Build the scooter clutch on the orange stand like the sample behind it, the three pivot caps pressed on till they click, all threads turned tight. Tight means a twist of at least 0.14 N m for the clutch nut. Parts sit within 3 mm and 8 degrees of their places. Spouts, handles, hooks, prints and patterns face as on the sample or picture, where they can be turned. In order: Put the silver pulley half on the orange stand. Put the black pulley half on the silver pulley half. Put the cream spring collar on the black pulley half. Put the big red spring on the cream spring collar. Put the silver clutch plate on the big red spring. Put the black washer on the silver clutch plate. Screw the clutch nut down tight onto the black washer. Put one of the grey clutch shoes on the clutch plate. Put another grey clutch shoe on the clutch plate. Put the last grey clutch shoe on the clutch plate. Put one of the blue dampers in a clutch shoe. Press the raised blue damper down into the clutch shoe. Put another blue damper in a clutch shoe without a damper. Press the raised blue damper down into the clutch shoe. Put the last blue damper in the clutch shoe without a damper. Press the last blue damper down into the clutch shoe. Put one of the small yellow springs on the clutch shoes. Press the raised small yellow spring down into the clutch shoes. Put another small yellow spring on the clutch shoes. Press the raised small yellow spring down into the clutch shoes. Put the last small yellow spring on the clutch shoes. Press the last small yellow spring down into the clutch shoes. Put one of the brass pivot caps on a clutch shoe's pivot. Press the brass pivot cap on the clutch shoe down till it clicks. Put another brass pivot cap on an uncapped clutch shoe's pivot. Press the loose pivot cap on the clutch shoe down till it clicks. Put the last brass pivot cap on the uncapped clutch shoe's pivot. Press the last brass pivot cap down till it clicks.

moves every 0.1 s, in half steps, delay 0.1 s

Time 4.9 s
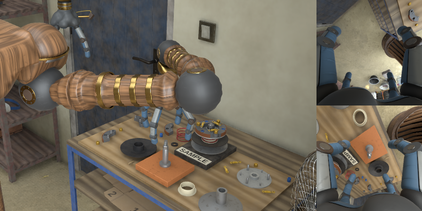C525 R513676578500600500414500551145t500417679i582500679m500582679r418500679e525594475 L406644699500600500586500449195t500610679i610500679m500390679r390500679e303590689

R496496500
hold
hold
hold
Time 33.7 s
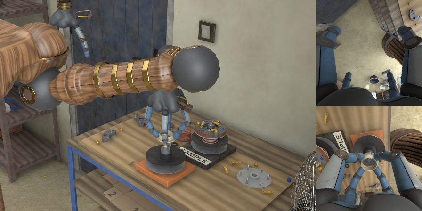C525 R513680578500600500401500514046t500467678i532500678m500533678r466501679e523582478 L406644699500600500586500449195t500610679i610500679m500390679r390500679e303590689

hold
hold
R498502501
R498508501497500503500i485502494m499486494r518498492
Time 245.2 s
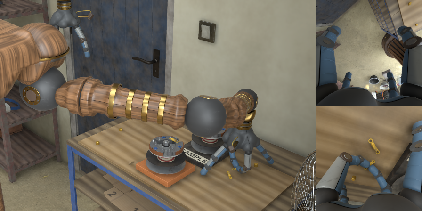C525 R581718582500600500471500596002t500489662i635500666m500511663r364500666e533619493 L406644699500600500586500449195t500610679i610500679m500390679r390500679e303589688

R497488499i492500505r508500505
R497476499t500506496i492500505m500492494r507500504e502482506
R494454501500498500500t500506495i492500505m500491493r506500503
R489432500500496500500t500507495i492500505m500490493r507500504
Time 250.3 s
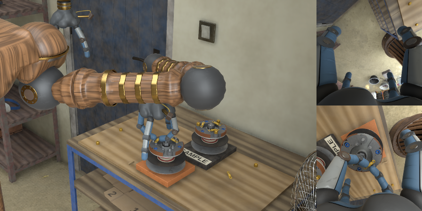C525 R506688581505600499408505539012t500484662i616500676m500516663r385500677e529595483 L406644699500600500586500449195t500610679i610500679m500390679r390500679e303589688

R490488502i515500493r485500493e502490514
R486490504498500501500i520500489m500499500r483500491e504488520
R483494507r483500490
R483500507i516500489r485500489
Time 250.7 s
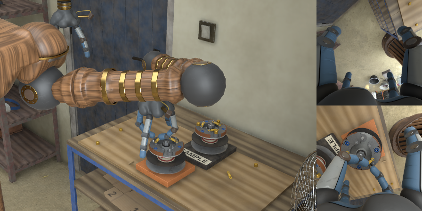C525 R504686582505600498408505539012t500485663i630500669m500516663r371500671e529593486 L406644699500600500586500449195t500610679i610500679m500390679r390500679e303589688

R488504503i512500491r486500489
R496508500i509500493r489500492
R499510498r493500495
R499514498t500499501i503500497
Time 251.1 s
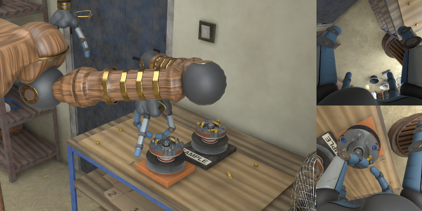C525 R503687583505600498408505539011t500486661i643500660m500516663r355500659e530594487 L406644699500600500586500449195t500610679i610500679m500390679r390500679e303589689

R497518499
R497522499t500496505
R497522499i503500497
R497522497t500493509
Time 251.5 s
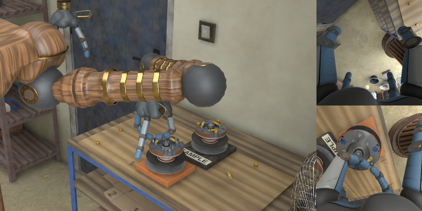C525 R503689583505600498408506539008t500489656i643500660m500516663r354500658e530595487 L405644699500600500586500449195t500610679i610500679m500390679r390500679e303589689

R497520497t500492510
Rt500490513
Rt500488514
Rt500487515
Rt500485516
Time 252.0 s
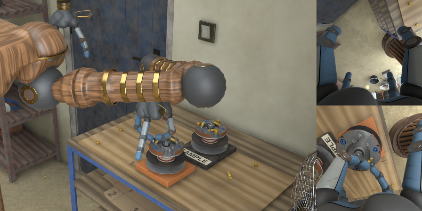C525 R503690583506600498408506539007t500489656i643500660m500516663r354500658e530595487 L405644699500600500586500449195t500610679i610500679m500390679r390500679e303589689

R497520497t500484516
R498522496t500483517
R500524496t500482517
R502526495t500481518
Rt500479519
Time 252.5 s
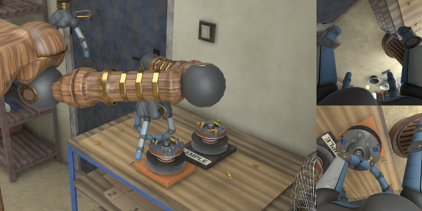C525 R503689583506600498408506538007t500489657i643500660m500516663r354500658e530595487 L405644699500600500586500449195t500610679i610500679m500390679r390500679e303589689

Rt500478520
Rt500476520
Rt500475520
Rt500474520
R500528496t500473520
R498528496t500472521
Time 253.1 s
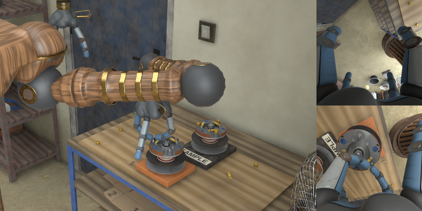C525 R503689583506600498408507538008t500488658i643500660m500516663r354500658e530595487 L405644699500600500586500449195t500610679i610500679m500390679r390500679e303589689

R497528497
R497530497t500472520
Rt500472519
R498532496t500472519
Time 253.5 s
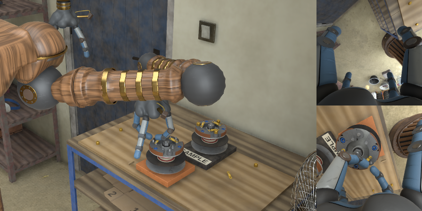C525 R502689583507600498408507538011t500485660i643500660m500516663r354500658e530595488 L405644699500600500586500449195t500610679i610500679m500390679r390500679e303589689

hold
hold
R506530493t500474518
R508528492
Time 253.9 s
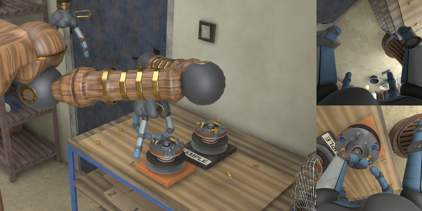C525 R502689583507600498408507538012t500484661i643500660m500516663r354500658e530595489 L405644699500600500586500449195t500610679i610500679m500390679r390500679e303589689

R509526492
R509522492t500477516
R512520493
R512518493t500478516
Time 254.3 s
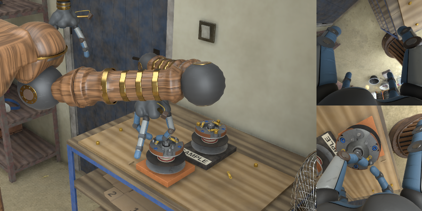C525 R503689583506600498408507538014t500482662i643500660m500516663r354500658e530595488 L405644699500600500586500449195t500610679i610500679m500390679r390500679e303589689

R509518492t500478515
Rt500479515
Rt500479514
Rt500480514
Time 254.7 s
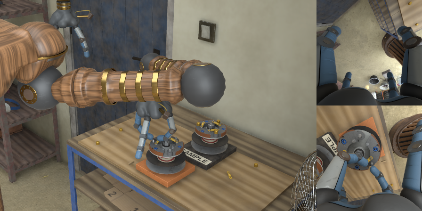C525 R503689582506600498408506538014t500483663i643500660m500516663r354500658e530595487 L405644699500600500586500449195t500610679i610500679m500390679r390500679e303589689

hold
Rt500481513
Rt500482513
hold
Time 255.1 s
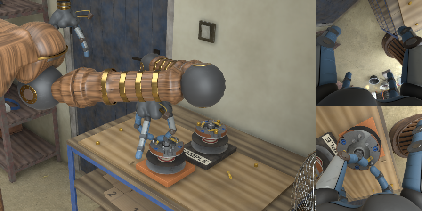C525 R503689582506600498408506538014t500483662i643500660m500516663r354500658e530595486 L405644699500600500586500449195t500610679i610500679m500390679r390500679e303589689

R505518496t500483513
R507512495t500484512
R509498496
R521482493t500482511i504500496m499502499e494488487
R540466492e490478476
R562458487502502504500t500490503m500502500e485480465
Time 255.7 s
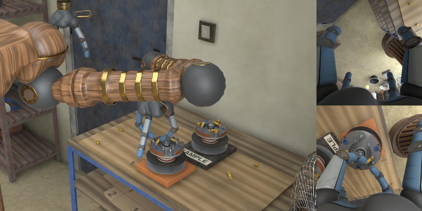C525 R506686582505600498408506538025t500473670i643500660m500517663r354500658e528592484 L405644699500600500586500449195t500610679i610500679m500390679r390500679e303589688

R579458486t500505496i503500497e486488467
R591464485t500514491e489494474
R597476487501500502500t500514492e493502479
R598488486i503500497e497508488
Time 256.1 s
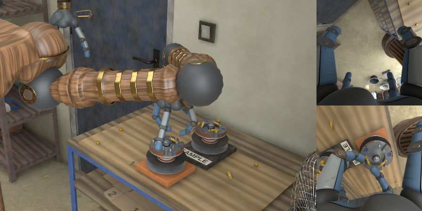C525 R525677579503600499408503539023t500476667i642500661m500518663r354500658e525590476 L406644699500600500586500449195t500610679i610500679m500390679r390500679e303589688

R598498486502502499500t500504498e500512496
R598508486502502499500e504520498
R597520487t500501499i503500497e508524509
R590534487500500500500e512530517
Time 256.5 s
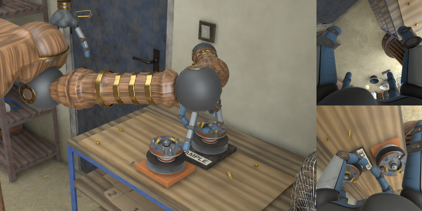C525 R545677577501600500408501540017t500481663i641500662m500518663r354500658e525593475 L406644699500600500586500449195t500610679i610500679m500390679r390500679e303589688

R585548490i503500497e513542516
R576564489502500499500i503500497e513550516
R561576491i503500497e514548522
R545584494i503500497e512550523
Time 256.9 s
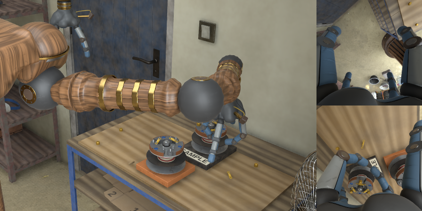C525 R566690574499600500408499540017t500482663i639500664m500518663r354500658e528604478 L406644699500600500586500449195t500610679i610500679m500390679r390500679e303589688

R527580497
R513570499
R504554500
R500536500
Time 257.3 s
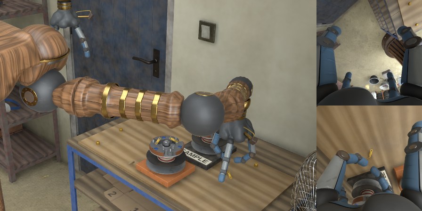C525 R572707573499600500408499540017t500482663i637500665m500518663r354500658e529614480 L406644699500600500586500449195t500610679i610500679m500390679r390500679e303590688

R496516500
hold
hold
hold
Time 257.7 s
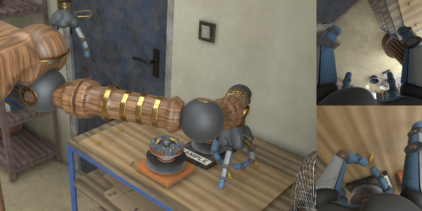C525 R572711573500600500408500540017t500482663i637500665m500518663r354500658e529615480 L406644699500600500586500449195t500610679i610500679m500390679r390500679e303590688

hold
R496504495
R494512492
R493524490499500503500
R494532492
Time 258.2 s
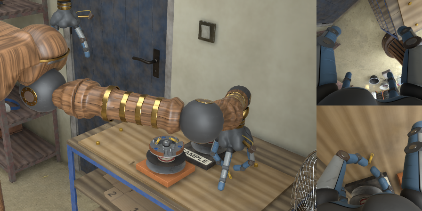C525 R572713572500600500408500539017t500482663i637500665m500518663r354500658e529617480 L406644699500600500586500449195t500610679i610500679m500390679r390500679e303590688

R496528495500500500500
R497516499
R497506499
hold
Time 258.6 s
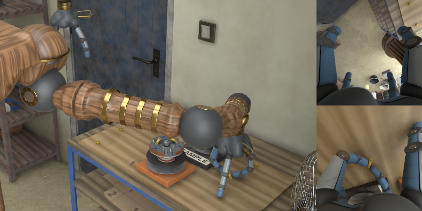C525 R572718571499600500408499540017t500482663i637500665m500518663r354500658e529620480 L406644699500600500586500449195t500610679i610500679m500390679r390500679e303590688

hold
Rt500505500i509500492m500495500
hold
Rt500505500m500495500
Rt500505500m500495500
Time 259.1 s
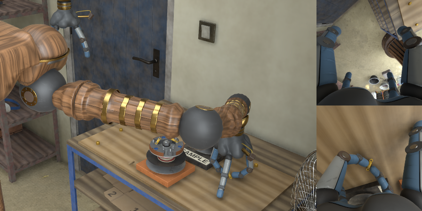C525 R572719571499600500408499540009t500486663i640500663m500514663r354500658e529620480 L406644699500600500586500449195t500610679i610500679m500390679r390500679e303590688

Rt500505500m500495500
Rt500505500m500495500
Rt500501498i504500496m500497497
Rt500503496i502500499m500494494r503500503
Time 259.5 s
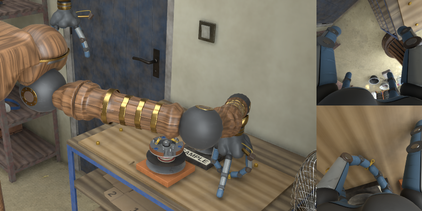C525 R572718571499600500408499540003t500490664i641500662m500512665r354500658e529620480 L406644699500600500586500449195t500610679i610500679m500390679r390500679e303590688

Ri499500501r506500505
Rt500504497i498500501m500494496r506500505
Rt500505497i496500503m500493496r506500505
Ri495500504m500492496r508500506
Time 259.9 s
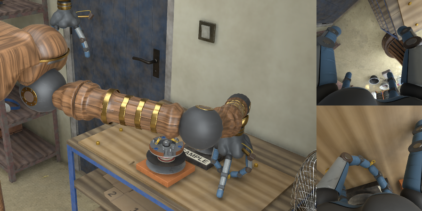C525 R572718571499600500408499540002t500490662i639500663m500511662r360500662e529620480 L406644699500600500586500449195t500610679i610500679m500390679r390500679e303590688

Rt500506497i492500506m500492495r508500506
R497494499t500506496i492500506m500491494r507500505
R497484499t500507495m500490493r507500505
R491466499500504500500i494500504m500489492r507500505e500480500
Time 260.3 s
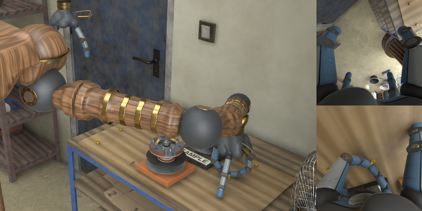C525 R571718571499600500408499540001t500490663i632500669m500511663r367500668e529619479 L406644699500600500586500449195t500610679i610500679m500390679r390500679e303590688

R478448499500510500500e499466494 Le503502501
R461436499500518500500e496464485
R441434499502526499500t500507494i497500502r501500500e491464478
R434432498503532501500
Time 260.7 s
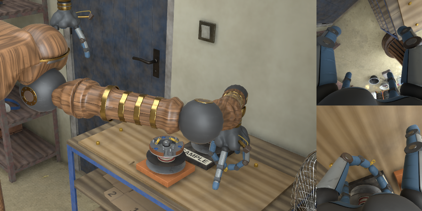C525 R565706571500600501413499549001t500490663i628500672m500511663r373500672e527611475 L406644699500600500586500449195t500610679i610500679m500390679r390500679e303590688

R429442496502536504500
R427446497501536502500r504500502
R427452497501534502500r506500503e490470482
R428456498502534504500e491468489
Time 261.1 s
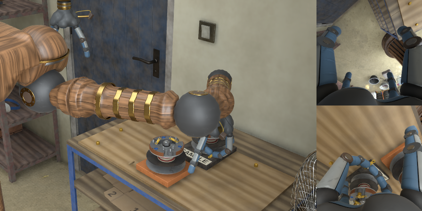C525 R550694570500600502429499570001t500490663i626500673m500511663r375500673e524604469 L406644699500600500586500449195t500610679i610500679m500390679r390500679e303590688

R428458498502536504500r505500502
R426462499502536504500r505500502
R428464498502534504500
R427472497502534504500r503500501
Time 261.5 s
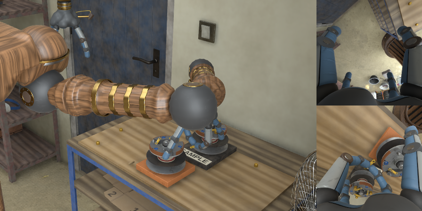C525 R534686570500600503451497587001t500490663i626500673m500511663r382500676e521598465 L406644699500600500586500449195t500610679i610500679m500390679r390500679e303590688

R427478497502534504500e495484493
R432488499502532504500e497484499
R440502497502528504500
R454516498502522504500
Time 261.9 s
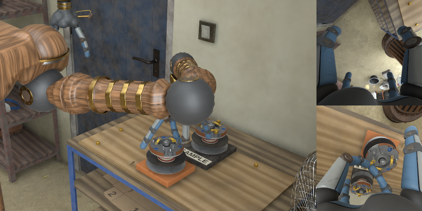C525 R521682570500600505471495596001t500490663i626500673m500511663r384500677e519594463 L406644699500600500586500449195t500610679i610500679m500390679r390500679e303590688

R473524498501512502500
R487520499500504500500
hold
R497500499
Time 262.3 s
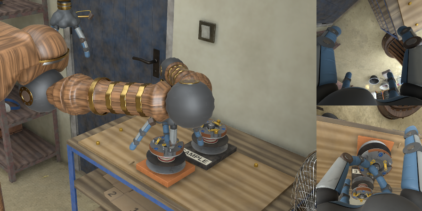C525 R515687570499600505482495598001t500490663i626500673m500511663r384500677e520597463 L406644699500600500586500449195t500610679i610500679m500390679r390500679e303590688

hold
hold
R498500501
R500504500
R497508499
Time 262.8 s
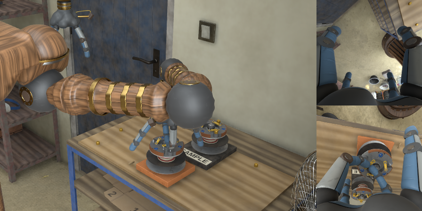C525 R515687570499600505482495598001t500490663i626500673m500511663r384500677e520597464 L406644699500600500586500449195t500610679i610500679m500390679r390500679e303590688

R497510499
R497510499
R497510499
hold
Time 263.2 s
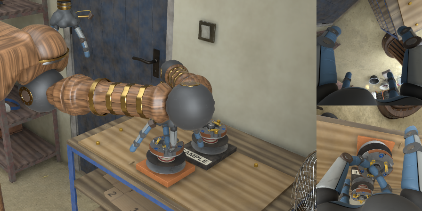C525 R515688570499600505482495598002t500490662i626500673m500511663r384500677e520598463 L405644699500600500586500449195t500610679i610500679m500390679r390500679e303590688

hold
R497512499
R496514500
R496514500
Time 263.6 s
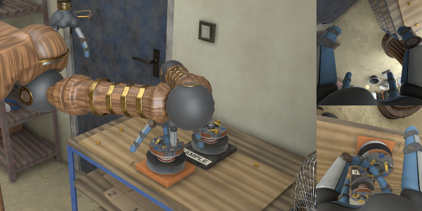C525 R515689570499600505482495598002t500490662i626500673m500511663r384500677e520599464 L405644699500600500586500449195t500610679i610500679m500390679r390500679e303590688

R496516500
hold
hold
R497508499t500511493i502500498m500482487r497500499
R497500497m500483487e502492506
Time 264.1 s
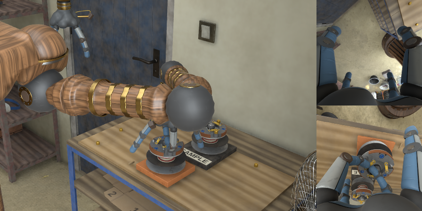C525 R515689570499600506482494598002t500490661i626500673m500511662r384500677e520599463 L405644699500600500586500449195t500610679i610500679m500390679r390500679e303590688

Rt500504498i501500500m500494496r499500500
R496500500t500499499i499500501m500500499r502500501
Rt500498499m500501499
Rt500497500m500502500
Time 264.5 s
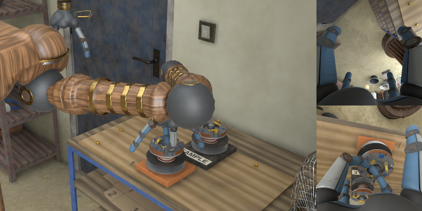C525 R515688570499600505482495598002t500490662i627500672m500512662r383500676e520597464 L406644699500600500586500449195t500610679i610500679m500390679r390500679e303590688

R497500499t500497500m500504500
Rt500497500
Rt500497500m500504501
R497498499
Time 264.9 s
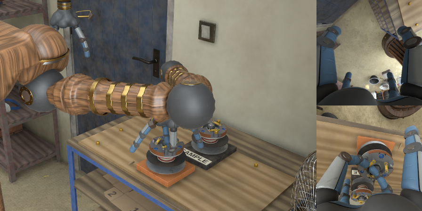C525 R515689570499600505482495598008t500487661i626500673m500514661r384500677e520598464 L406644699500600500586500449195t500610679i610500679m500390679r390500679e303590688

R497492499t500498501m500503502
R497486499t500500501
R499486492i507500496m500501501r491500495
R498490486t500500501i512500492r483500491
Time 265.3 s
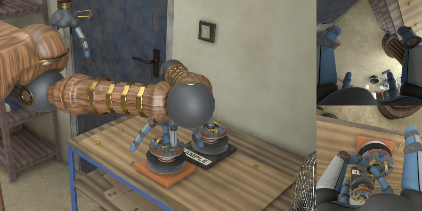C525 R515687570499600505482495598012t500485662i626500673m500517663r384500677e519597463 L406644699500600500586500449195t500610679i610500679m500390679r390500679e303590688

R499494483i515500489m500499500r483500490
R500498485i513500490r484500489
R499504492t500499500i509500492r486500489
R497508499i505500496
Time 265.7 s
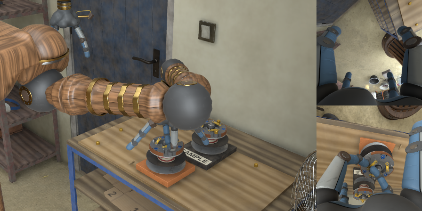C525 R515686566499600505482495598012t500485663i640500663m500516663r364500665e518597460 L406644699500600500586500449195t500610679i610500679m500390679r390500679e303590688

R496510502i505500496r493500495
R496514502r496500497
R496518502m500502502
R497520499m501504504
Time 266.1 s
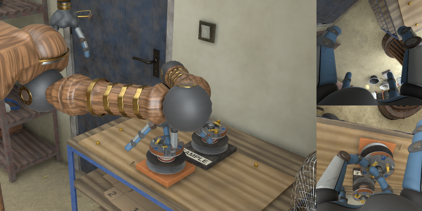C525 R515688567499600506482494598010t500484663i643500660m499513659r354500658e518598460 L405644699500600500586500449195t500610679i610500679m500390679r390500679e303590688

R499522498i503500497m501506507r498500498
R497524499t500500501m502507509
R497524499m502508510
Rm502508511
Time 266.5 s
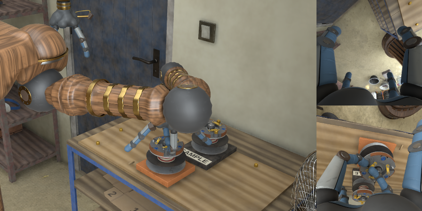C525 R515689567500600506482494598009t500484661i643500660m499512657r356500660e519599461 L405644699500600500586500449195t500610679i610500679m500390679r390500679e303590688

Rm503509512
R499522498499500503500t500501503m503510513
Rm503511514
Rt500501503m503513514
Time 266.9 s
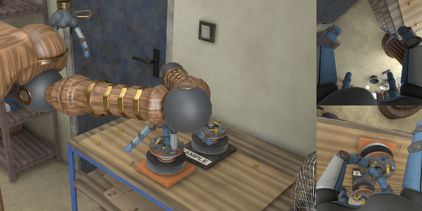C525 R515689567500600506482494598009t500484662i643500660m499512658r356500659e519599461 L405644699500600500586500449195t500610679i610500679m500390679r390500679e303590688

Rm503514514
R497524499t500500503m503514514
Rm503516515
Rm503518516
